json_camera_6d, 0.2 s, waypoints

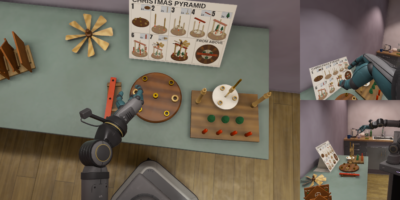R -59 -26 800, -11 -56 82, 92 -37 -13, 24, tips 13 13 105, 13 64 105, 5 37 62. Base. Camera 1192, -1 -27 -96
{"arm": {"position": [-0.059, -0.026, 0.800], "rotation": [-0.374, -0.740, -0.559, 0.920, -0.370, -0.125], "gripper": 0.024, "thumb": [0.013, 0.013, 0.105], "index": [0.013, 0.064, 0.105], "middle": [0.005, 0.037, 0.062]}, "base": [0.000, 0.000, 0.000]}

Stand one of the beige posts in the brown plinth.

{"arm": {"position": [0.001, -0.054, 0.802], "rotation": [-0.380, -0.746, -0.547, 0.902, -0.430, -0.039], "gripper": 0.025, "thumb": [0.012, 0.013, 0.105], "index": [0.013, 0.065, 0.106], "middle": [0.005, 0.037, 0.063]}, "base": [0.000, 0.000, 0.000]}
